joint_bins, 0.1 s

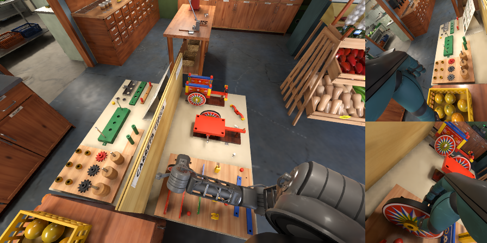R joints -12 13 -28 123 -32 -104 81, 365 -209 991, 0 1 -100, 51 -86 -1, 19, tips 15 29 124, 21 64 125, 4 62 125, -13 62 122. L joints 39 76 5 113 97 -98 2, 420 401 1453, 0 0 -100, -88 47 0, 96, tips 15 12 123, 21 -106 124, 4 -106 125, -13 -107 122. Torso joints 640. Base. Head -48 55. Camera 209 -54 1714, 39 -43 -81, -74 -67 0

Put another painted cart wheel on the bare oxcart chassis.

128 128 128 128 128 128 128 32 128 130 128 128 127 128 128 127 128 128 126 128 128 128 128 128 128 128 128 255 128 128 128 128 128 128 128 128 128 128 128 128 128 128 128 128 128 128
